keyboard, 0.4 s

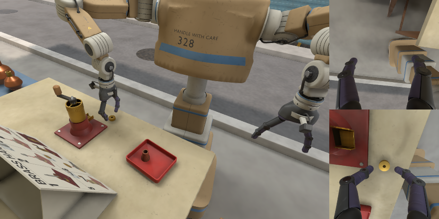R -205 530 636, 0 100 0, 41 0 91, 50, tips 0 -34 146, 0 33 147. L 392 413 396, 0 100 0, -94 0 33, 126, tips 0 75 146, 0 -74 147. Base. Camera 1368, 4 61 79, 100 -6 0

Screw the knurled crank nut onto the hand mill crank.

R> f18 s1 x14 thumb 0 8 0 index 0 -8 0
